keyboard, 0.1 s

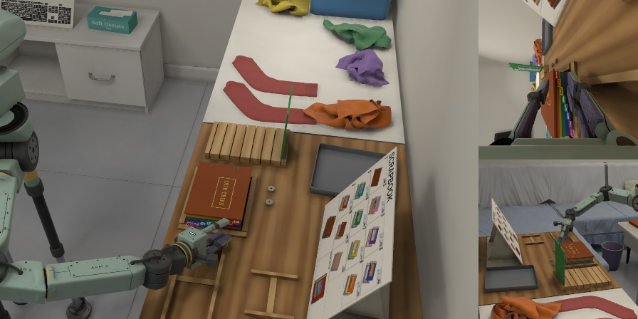R -30 1131 955, 60 30 74, -8 94 -32, 33. Base. Camera 1191, 1 68 74, 100 -1 0

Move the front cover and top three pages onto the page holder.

> a1 w1 i1
